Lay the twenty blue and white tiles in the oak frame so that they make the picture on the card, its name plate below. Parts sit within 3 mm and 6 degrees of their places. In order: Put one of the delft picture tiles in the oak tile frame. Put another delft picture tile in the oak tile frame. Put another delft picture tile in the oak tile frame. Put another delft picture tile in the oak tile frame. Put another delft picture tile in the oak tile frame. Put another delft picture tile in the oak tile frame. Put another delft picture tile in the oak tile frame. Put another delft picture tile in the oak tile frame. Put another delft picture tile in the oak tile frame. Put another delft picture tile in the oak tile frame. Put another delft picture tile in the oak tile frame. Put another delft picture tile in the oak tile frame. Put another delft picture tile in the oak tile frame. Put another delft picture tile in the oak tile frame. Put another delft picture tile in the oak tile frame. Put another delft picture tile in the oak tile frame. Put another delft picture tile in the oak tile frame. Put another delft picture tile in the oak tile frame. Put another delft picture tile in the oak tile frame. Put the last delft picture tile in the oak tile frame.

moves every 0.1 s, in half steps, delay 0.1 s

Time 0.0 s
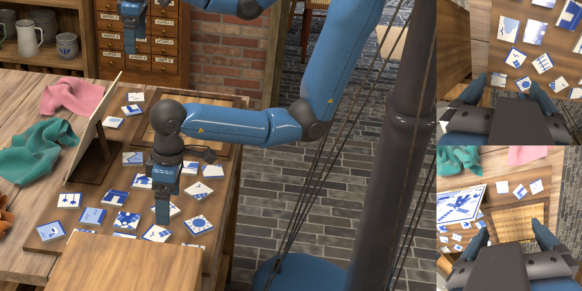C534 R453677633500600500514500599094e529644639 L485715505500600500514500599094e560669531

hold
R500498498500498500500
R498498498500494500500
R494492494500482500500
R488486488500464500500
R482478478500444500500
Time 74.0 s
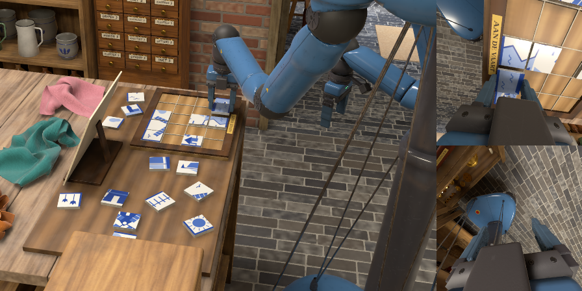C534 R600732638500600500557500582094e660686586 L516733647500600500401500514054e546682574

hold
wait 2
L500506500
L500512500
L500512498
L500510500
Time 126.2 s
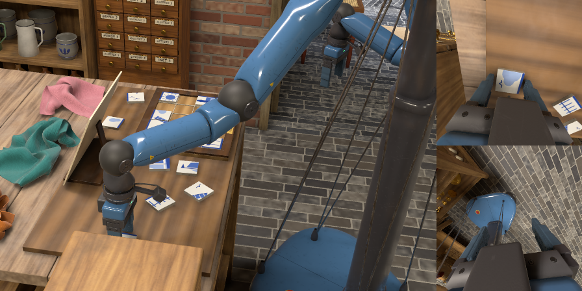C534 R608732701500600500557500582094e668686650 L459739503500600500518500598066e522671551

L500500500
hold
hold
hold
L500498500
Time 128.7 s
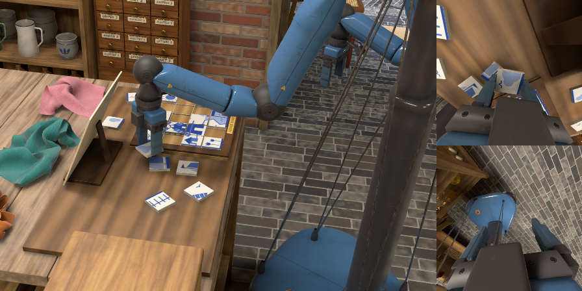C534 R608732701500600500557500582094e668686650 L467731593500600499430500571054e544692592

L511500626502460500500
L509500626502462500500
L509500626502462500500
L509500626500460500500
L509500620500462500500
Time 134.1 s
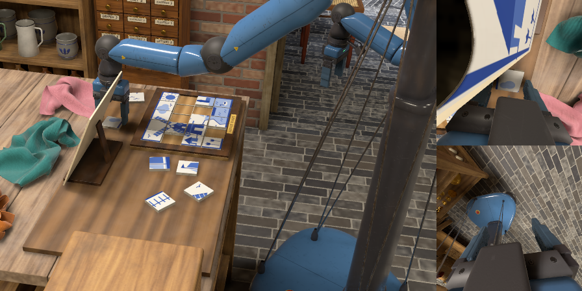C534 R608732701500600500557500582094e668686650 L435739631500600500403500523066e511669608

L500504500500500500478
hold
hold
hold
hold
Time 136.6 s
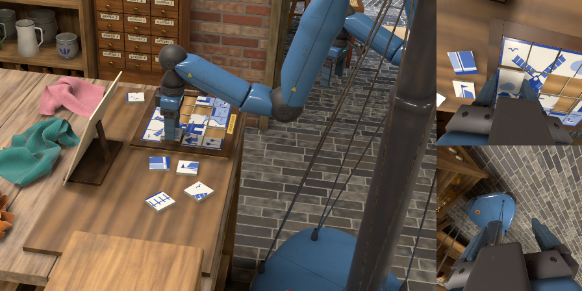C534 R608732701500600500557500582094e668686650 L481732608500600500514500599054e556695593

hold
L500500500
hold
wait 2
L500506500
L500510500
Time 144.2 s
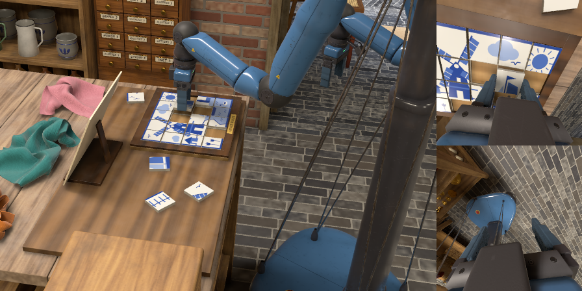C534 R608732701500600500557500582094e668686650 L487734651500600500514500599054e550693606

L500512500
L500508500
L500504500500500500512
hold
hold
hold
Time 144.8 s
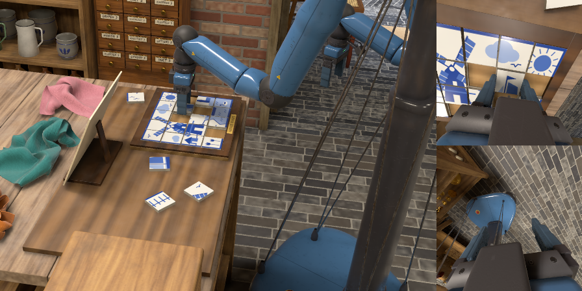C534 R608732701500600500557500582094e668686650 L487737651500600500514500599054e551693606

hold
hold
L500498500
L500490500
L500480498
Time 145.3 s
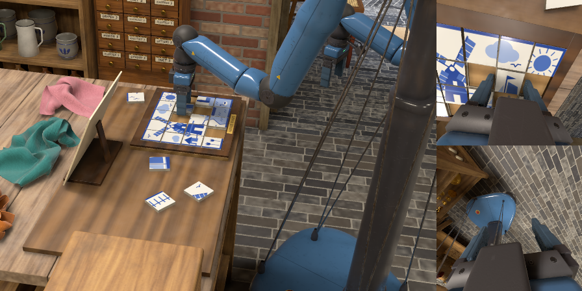C534 R608732701500600500557500582094e668686650 L487736652500600500514500599066e551693606

L500476494500498500500
L500478488500496500500
L497484468500492500500
L495492446500488500500
L494496418500482500500
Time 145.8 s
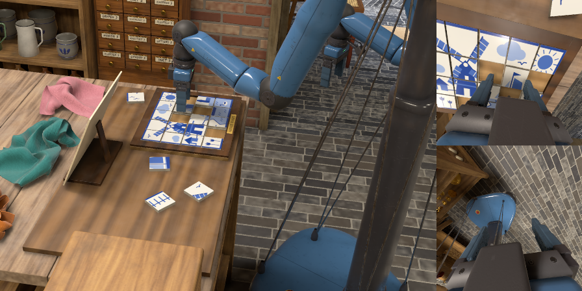C534 R608732701500600500557500582094e668686650 L486731645500600500509500600066e551693604

L494500394500476500500
L491500380500472500500
L489500374500472500500
L489500372500470500500
L491500374498470500500
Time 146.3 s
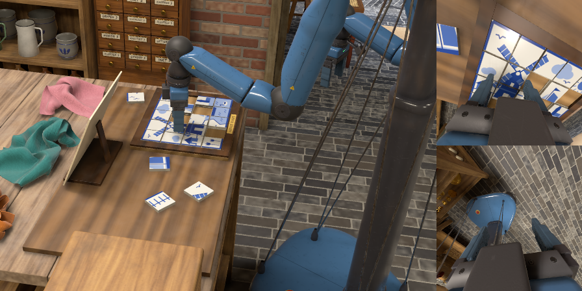C534 R608732701500600500557500582094e668686650 L483731613500600501483499599066e558696594

L489500374498470500500
L489500372498470500500
L489500370498472500500
L489500370498472500500
L489500372498470500500
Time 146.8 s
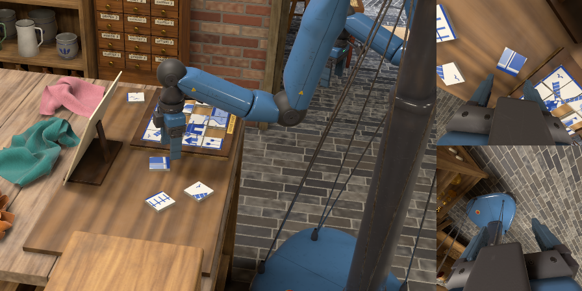C534 R608732701500600500557500582094e668686650 L481731578500600501457499590066e557696588

L489500374498470500500
L489510378498472500500
L489518384498474500500
L490516406498478500500
L493510432500484500500
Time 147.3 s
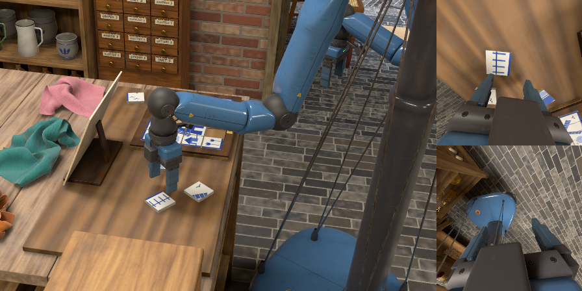C534 R608732701500600500557500582094e668686650 L478734547500600500435500576066e549693579

L495506460500490500500
L498502482498496500500
L500500494
hold
hold
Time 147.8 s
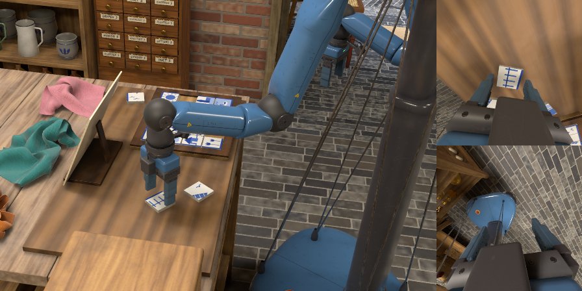C534 R608732701500600500557500582094e668686650 L478735541500600500432500573066e547692576

hold
hold
L500508502
L500518502
L500520500
L500516500
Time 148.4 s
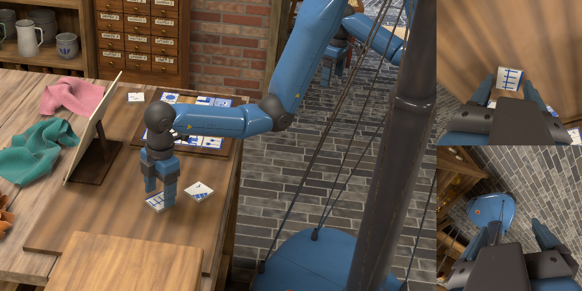C534 R608732701500600500557500582094e668686650 L478738541500600500432500574066e548692577

L500510500
L500506500500500500478
hold
hold
hold
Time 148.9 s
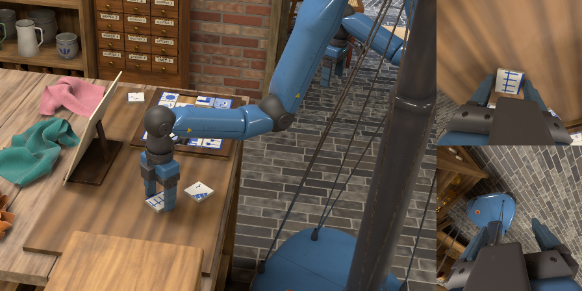C534 R608732701500600500557500582094e668686650 L477740541500600500432500574066e548693577

hold
hold
L500496500
L502484500
L502472502
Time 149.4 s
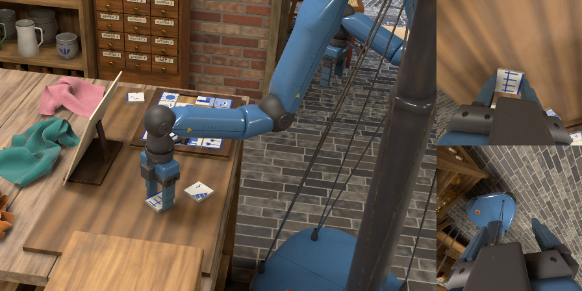C534 R608732701500600500557500582094e668686650 L478739541500600500432500574054e548693577

L502466504500504500500
L504466512500510500500
L513476530500526500500
L523488552500546500500
L534494577500570500500
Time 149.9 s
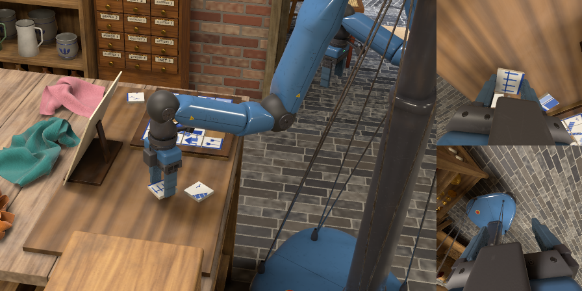C534 R608732701500600500557500582094e668686650 L480731548500600500448500586054e551694580

L542498599500590500500
L550500613500602498500
L553500617500606498500
L553500619502608500500
L553500619502610500500
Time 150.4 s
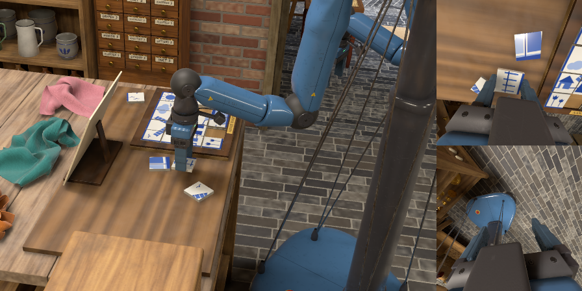C534 R608732701500600500557500582094e668686650 L494731578499600499539501592054e569697589

L553500619502610498500
L551500619502608498500
L549500615502604500500
L544502607502596500500
L538504587500578500500
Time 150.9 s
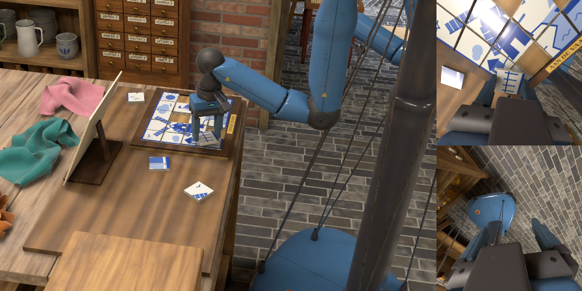C534 R608732701500600500557500582094e668686650 L507731609500600499599500517054e581697588

L527504563502558500500
L515506538502536498500
L506506518500516498500
L502506506500506500500
L500504502
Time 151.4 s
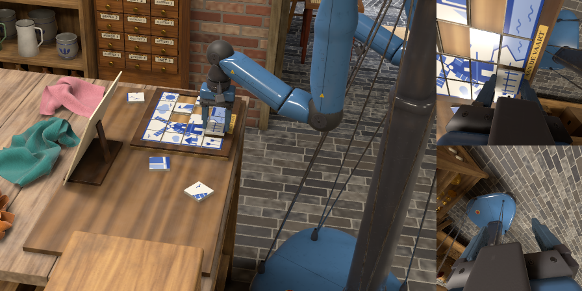C534 R608732701500600500557500582094e668686650 L512732618500600500599500486054e581697587

hold
hold
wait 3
L500506500
L500512502
L500512502
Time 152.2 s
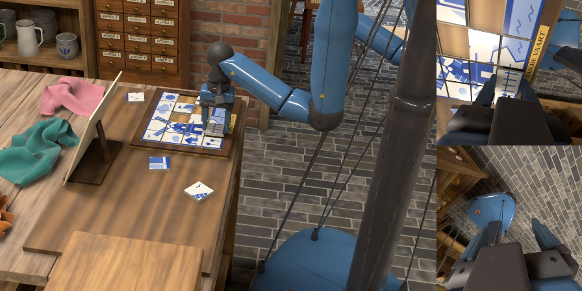C534 R608732701500600500557500582094e668686650 L512734619500600500599500486054e581697586

L500508500
L500504500
L500502500500498500512
hold
L500500500
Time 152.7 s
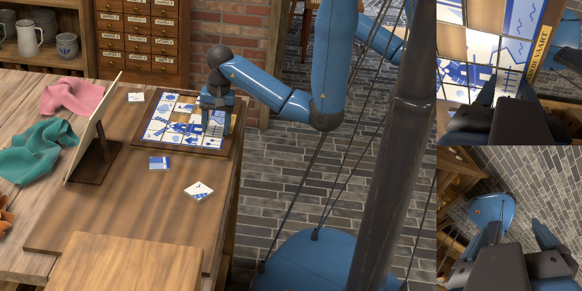C534 R608732701500600500557500582094e668686650 L512736619500600500599500487062e582697586

hold
L500498500
L500492500
L500484500
L500482496
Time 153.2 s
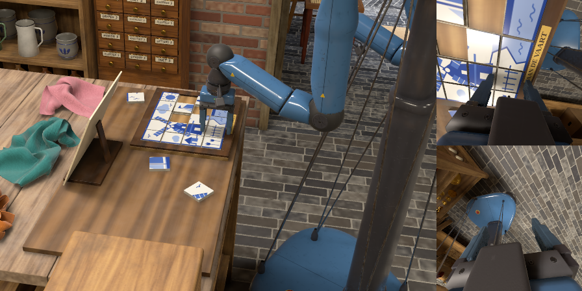C534 R608732701500600500557500582094e668686650 L512734619500600500599500487066e581697586

L500484488500496500500
L495488468500486500500
L491492446500478500500
L488496420500468500500
L486498400500458500500
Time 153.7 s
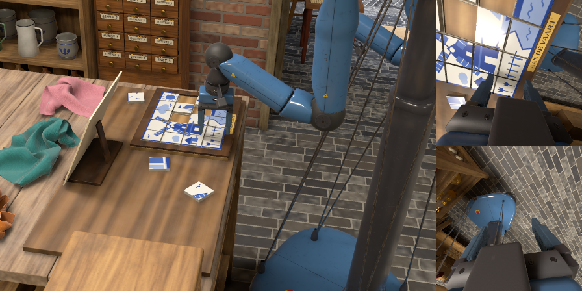C534 R608732701500600500557500582094e668686650 L510731607500600500600500503066e583697587

L484500386500452500500
L481500380498450500500
L481500376498450500500
L481502376498448500500
L481510382498450500500
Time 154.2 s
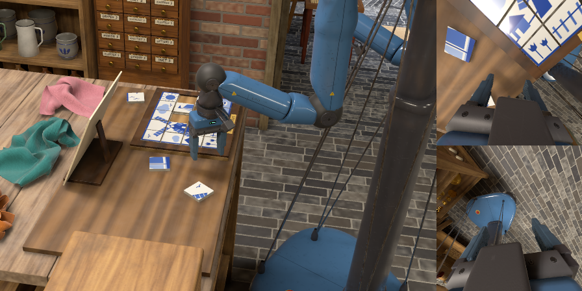C534 R608732701500600500557500582094e668686650 L505731575500600501588500548066e579697591

L482518390498454500500
L486516410498464500500
L491510434498474500500
L493506462498484500500
L496502482498492500500
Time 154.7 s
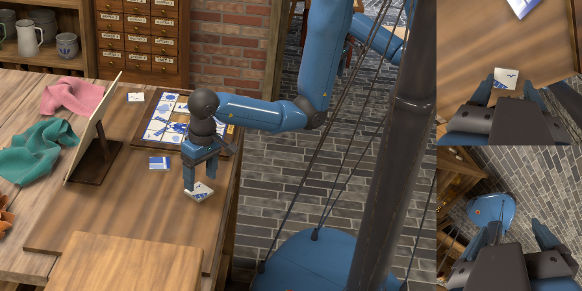C534 R608732701500600500557500582094e668686650 L502735554500600501569500572066e570697588

hold
hold
L500500500
hold
hold
L500510500
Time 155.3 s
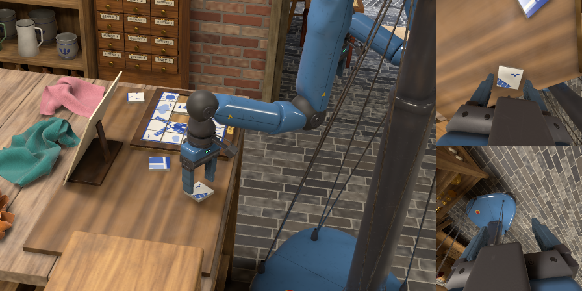C534 R608732701500600500557500582094e668686650 L501735553500600500569500573066e570697588

L502520500
L502520500
L500516500
L500510500
L500504500500498500478
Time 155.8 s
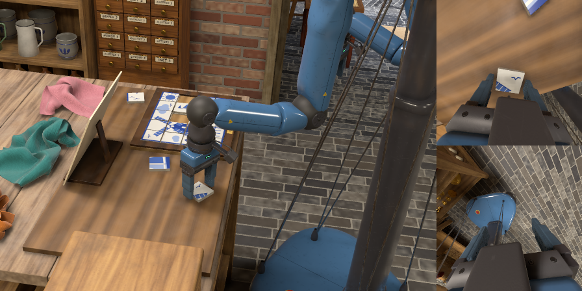C534 R608732701500600500557500582094e668686650 L502739553500600500569500573066e571697589

hold
L500500500500500500500
L500500500
hold
hold
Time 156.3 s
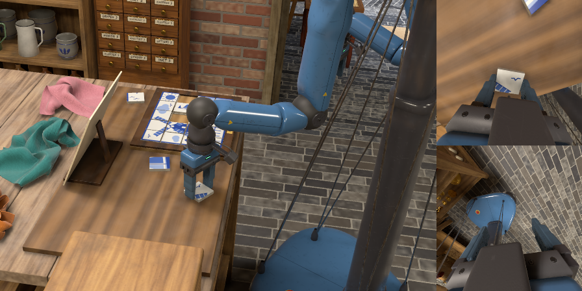C534 R608732701500600500557500582094e668686650 L502740553500600500568500573054e571697589

L500496500
L500484500
L500472500
L500466504
L498468512500498500500
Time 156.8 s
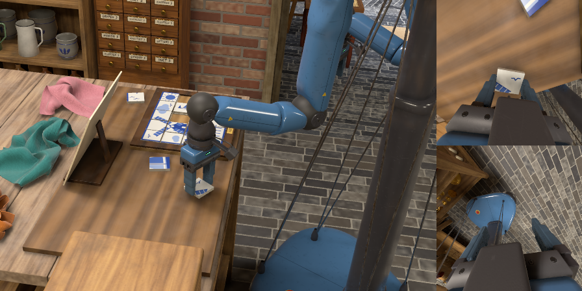C534 R608732701500600500557500582094e668686650 L501734553500600500568500573054e570697588

L493476532500494500500
L489486556500488500500
L484494584500482500500
L478498607502478500500
L475500621502474500500
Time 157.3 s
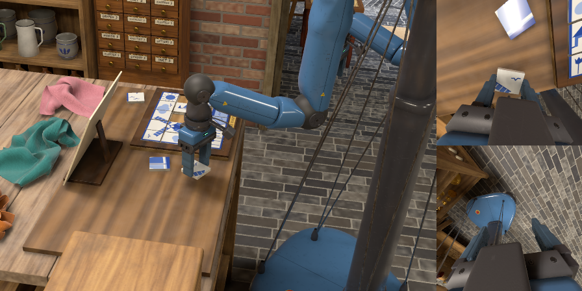C534 R608732701500600500557500582094e668686650 L498731568500600499560501580054e571697589

L475500629502472500500
L473500631502474500500
L473500631502474500500
L473500631502472500500
L473498629502472502500
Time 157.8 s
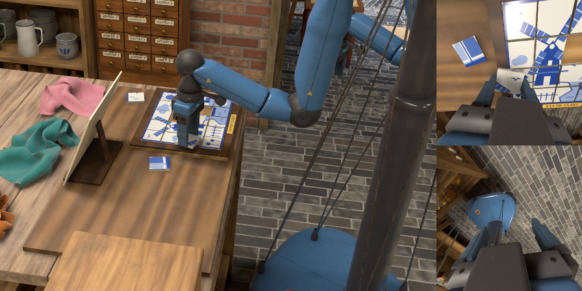C534 R608732701500600500557500582094e668686650 L491731606500600499535501594054e565697592

L473498625502474502500
L475500617502476500500
L480500594502480500500
L486502570502484500500
L491504540502490500500
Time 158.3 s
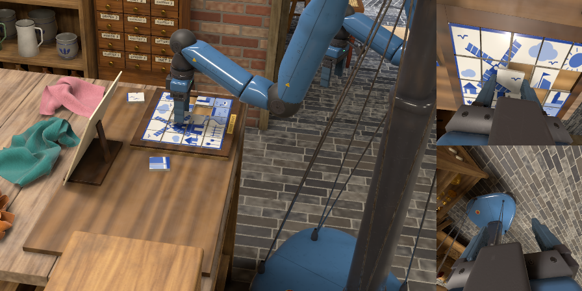C534 R608732702500600500557500582094e668686650 L486731633500600499517501599054e555695599

L494506518
L498504506
L500504502
hold
hold
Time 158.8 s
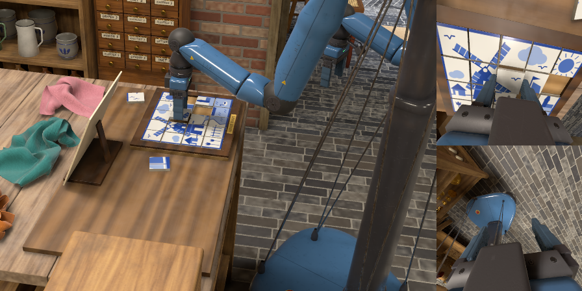C534 R608732701500600500557500582094e668686650 L485733637500600500514500599054e553694601

hold
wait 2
L500504498
L498510500
L500512500
L500508500
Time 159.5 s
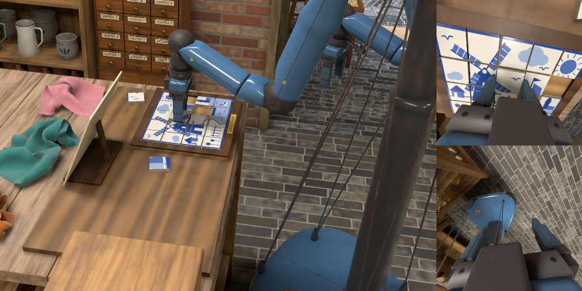C534 R608732701500600500557500582094e668686650 L485735637500600500514500599054e553694601

L500506500
L500502500500498500512
hold
hold
hold
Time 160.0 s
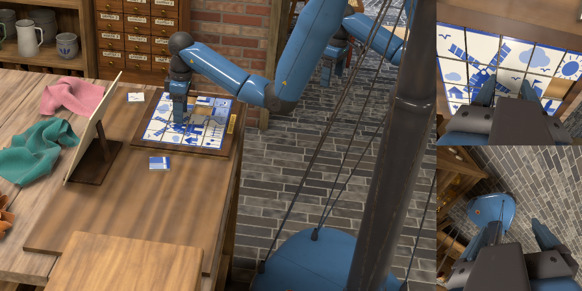C534 R608732701500600500557500582094e668686650 L485736637500600500513500599066e553694601

L500498500
L500492500
L500484500
L500482496
L498482488
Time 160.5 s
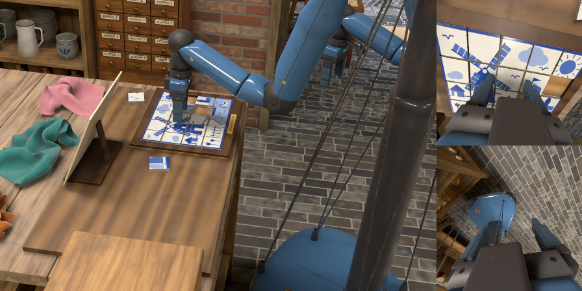C534 R608732701500600500557500582094e668686650 L485733637500600500513500599066e553694601

L493488466500496500500
L489492444500492500500
L484498416500490500500
L480500392500488500500
L477500378500486500500
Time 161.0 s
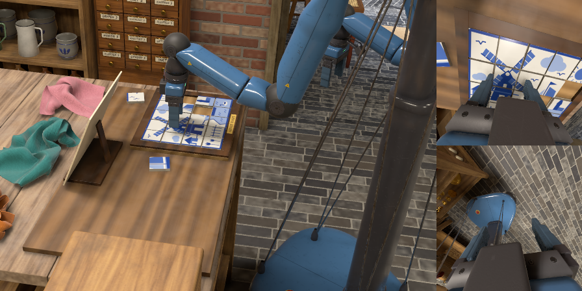C534 R608732701500600500557500582094e668686650 L481731618500600500506500600066e554695596

L477502372500484500500
L477510374498484500500
L477518384498486500500
L482516406498490500500
L486510430498492502500
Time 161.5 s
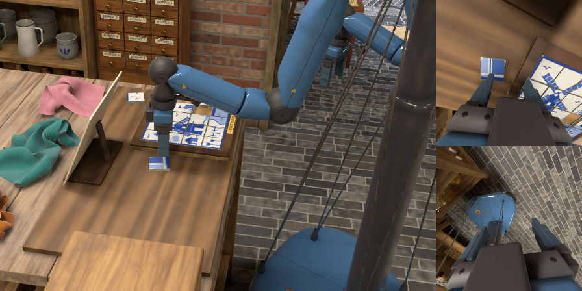C534 R608732701500600500557500582094e668686650 L475734587501600501493499600066e552695589

L491506460
L496502482498498500500
hold
L500498498
hold
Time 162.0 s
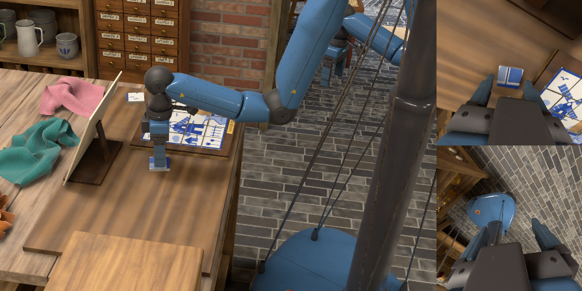C534 R608732701500600500557500582094e668686650 L474735581500600500491500600066e551694588

L500500500
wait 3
L500510500
L500520500
L500520500
L500516500
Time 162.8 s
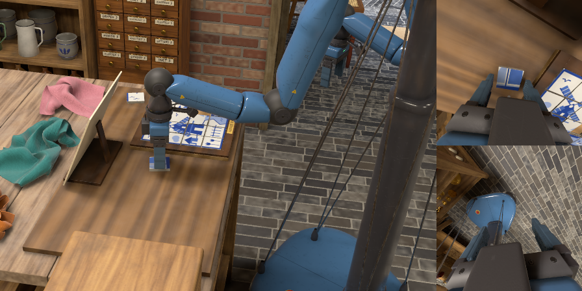C534 R608732701500600500557500582094e668686650 L474738581500600500491500600066e552695588

L500510500
L500504500500500500478
L500502500
hold
hold
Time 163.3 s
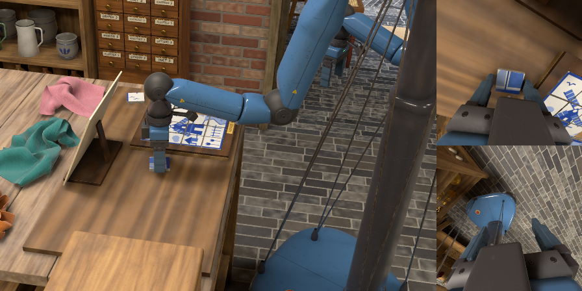C534 R608732701500600500557500582094e668686650 L474740581500600500491500600066e552695588

hold
hold
L500496500
L500484500
L500470500
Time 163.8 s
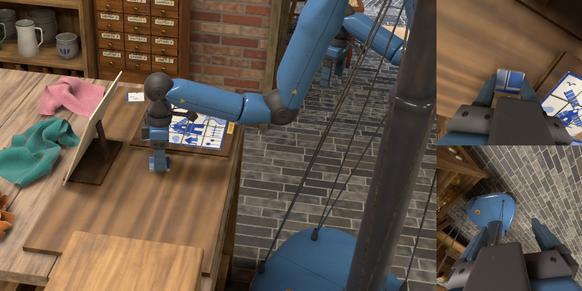C534 R608732701500600500557500582094e668686650 L474739581500600500491500600054e552695588

L502466504
L504468512
L513476532500502500500
L521486556500506500500
L534494583500508500500
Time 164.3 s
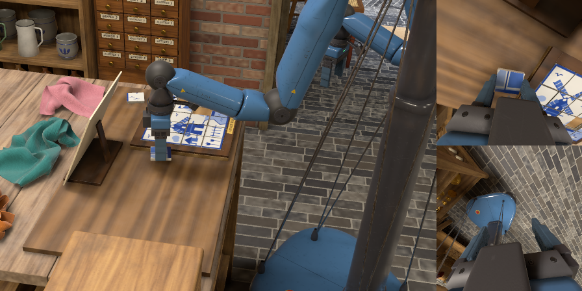C534 R608732701500600500557500582094e668686650 L476732586500600500492500600054e553695590

L542498605502510500500
L547498617502512500500
L551500623502512500500
L551500627502512500500
L551500627502514498500
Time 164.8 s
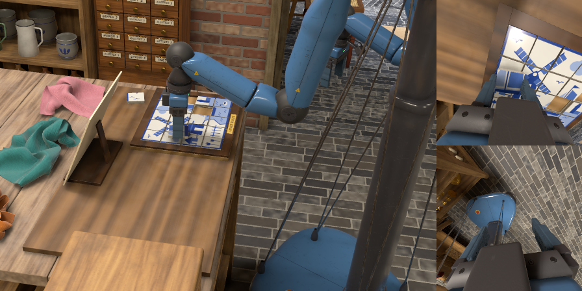C534 R608732701500600500557500582094e668686650 L488731616499600500502500600054e561696594

L549500623502512498500
L544500613502510500500
L536502591502510500500
L528504569500508500500
L515506542
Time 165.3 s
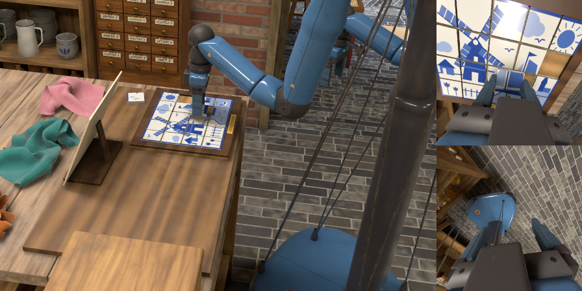C534 R608732701500600500557500582094e668686650 L499731643500600500512500599054e561696599

L506506518
L502504506
L500504502
hold
hold
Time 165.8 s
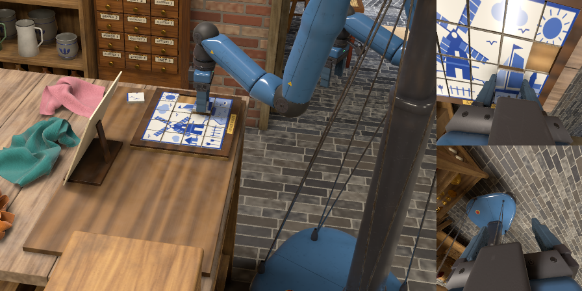C534 R608732701500600500557500582094e668686650 L501733649500600500513500599054e561696601

hold
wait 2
L500506500502502500500
L500510500
L500512500
L500508500
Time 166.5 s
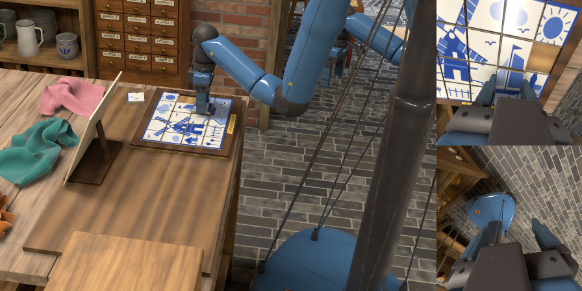C534 R608732701500600500557500582094e668686650 L501734649500600500514500599054e561696600

L500504500
L500502500500500500512
hold
hold
hold
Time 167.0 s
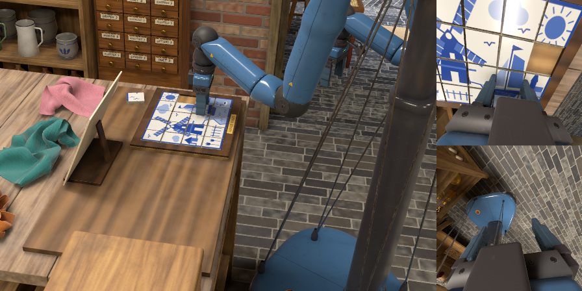C534 R608732701500600500557500582094e668686650 L501736649500600500514500599054e561696600

hold
hold
hold
L500492500
L500484500
